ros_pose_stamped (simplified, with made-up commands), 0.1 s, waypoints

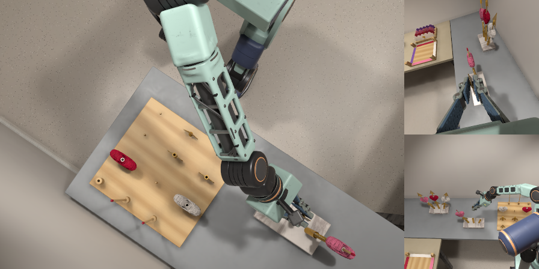R 429 477 1044, -2 63 -78, 100 3 0, 10. Base. Camera 516 261 2158, -10 -6 -99, -57 82 0
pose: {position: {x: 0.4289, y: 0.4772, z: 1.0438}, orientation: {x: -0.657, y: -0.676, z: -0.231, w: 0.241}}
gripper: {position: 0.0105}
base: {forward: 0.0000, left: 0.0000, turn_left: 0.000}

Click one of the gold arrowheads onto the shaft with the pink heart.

pose: {position: {x: 0.4331, y: 0.5041, z: 1.0557}, orientation: {x: -0.655, y: -0.669, z: -0.247, w: 0.251}}
gripper: {position: 0.0004}
